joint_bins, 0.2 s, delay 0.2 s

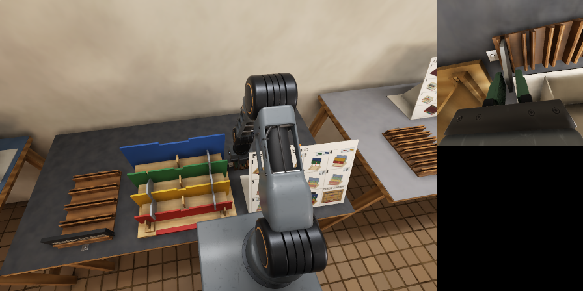R joints 2 52 110 0 21 -2, 457 -17 62, -5 0 -100, -1 -100 0, 22. Torso joints 590. Base. Camera 12 154 848, 57 -10 -81, -17 -99 0

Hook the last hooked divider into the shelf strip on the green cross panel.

128 128 128 128 128 128 0 128 128 128 128
